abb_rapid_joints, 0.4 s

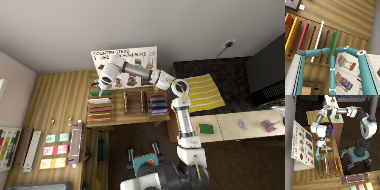R joints 115 12 -86 72 -82 70 -98, 684 199 142, 19 43 -88, 93 -37 2, 19, tips 0 -16 199, 14 8 200, -14 8 200. Torso joints 147. Camera 289 -16 890, 36 -8 -93, -23 -97 0
MoveAbsJ [114.6,11.6,-85.7,72.2,-82.1,70.1,-97.9], vmax, fine, tool0;
g_MoveTo 19.0;
Set_thumb [0.0,-15.9,199.4];
Set_index [14.0,8.1,199.5];
Set_middle [-13.6,7.9,199.6];
Set_torso [147.2];

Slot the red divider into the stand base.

MoveAbsJ [115.9,11.6,-87.3,73.0,-79.5,70.5,-77.2], vmax, fine, tool0;
g_MoveTo 19.2;
Set_thumb [0.0,-15.8,199.4];
Set_index [14.3,7.6,198.9];
Set_middle [-14.4,8.0,199.1];
